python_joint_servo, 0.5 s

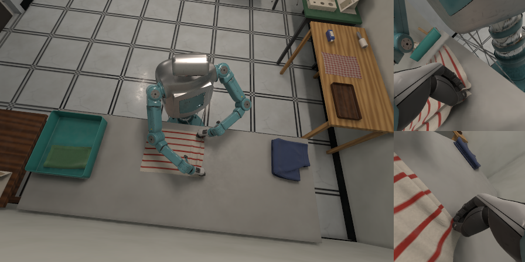R joints 51 21 -38 70 59 -65 -41, 597 -142 815, 7 -3 -100, 50 87 1, 2, tips 15 41 122, 21 55 124, 4 60 125. L joints 60 26 -78 102 84 -67 -53, 339 5 813, 0 0 -100, 50 87 0, 1, tips 16 -40 122, 21 -56 123, 4 -57 124. Torso joints 291. Base. Camera 772 -326 2195, -33 21 -92, 41 91 6
right.servo_j([0.897, 0.369, -0.656, 1.214, 1.035, -1.134, -0.711])
right.gripper.move(0.002)
right.move_thumb(0.015, 0.041, 0.122)
right.move_index(0.021, 0.055, 0.124)
right.move_middle(0.004, 0.060, 0.125)
left.servo_j([1.043, 0.448, -1.359, 1.779, 1.474, -1.171, -0.933])
left.gripper.move(0.001)
left.move_thumb(0.016, -0.040, 0.122)
left.move_index(0.021, -0.056, 0.123)
left.move_middle(0.004, -0.057, 0.124)
torso.move(0.291)
base.move(0.000, 0.000, 0.000)

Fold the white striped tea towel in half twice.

right.servo_j([0.895, 0.374, -0.657, 1.227, 1.031, -1.140, -0.703])
right.gripper.move(0.010)
right.move_thumb(0.016, 0.036, 0.124)
right.move_index(0.021, 0.059, 0.125)
right.move_middle(0.004, 0.060, 0.126)
left.servo_j([1.043, 0.446, -1.359, 1.779, 1.474, -1.173, -0.931])
left.gripper.move(0.000)
left.move_thumb(0.017, -0.053, 0.117)
left.move_index(0.020, -0.046, 0.121)
left.move_middle(0.004, -0.052, 0.123)
